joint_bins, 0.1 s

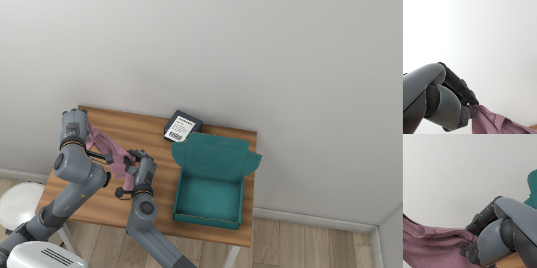R joints 25 27 -52 109 -34 -45 130, 586 69 226, 52 76 -39, 85 -41 32, 1, tips 18 38 123, 24 56 125, 6 55 125, -13 49 121. L joints 33 14 -23 126 -33 -99 39, 568 192 378, 55 26 -79, -72 -34 -61, 0, tips 15 -47 120, 24 -56 125, 6 -52 124, -13 -48 121. Torso joints 635. Base. Camera -51 -246 1323, 58 8 -81, 25 -97 8

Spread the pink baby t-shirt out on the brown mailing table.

123 121 130 122 119 134 139 0 128 128 128 128 128 128 128 128 128 128 128 128 132 126 125 122 122 124 132 0 128 128 128 128 128 128 128 128 128 128 128 128 128 128 128 128
